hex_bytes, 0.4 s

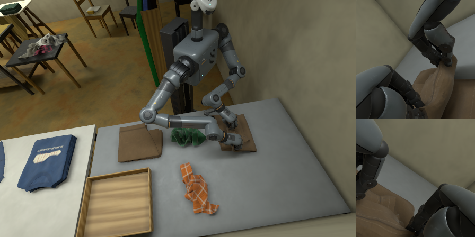R 248 920 415, 23 97 -2, 97 -23 -10, 3, tips 16 29 123, 24 49 124, 6 50 125, -13 47 121. L 236 920 535, 20 97 -14, -76 24 60, 0, tips 17 -43 124, 25 -59 125, 6 -60 126, -13 -51 122. Base. Camera 999, -9 82 56, 99 10 0

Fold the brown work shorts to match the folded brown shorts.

7BC6968FF800800800FFF8008008008008008008008008008008008008DE90A908800800800FFF800800800800800800800800800800800800800800800
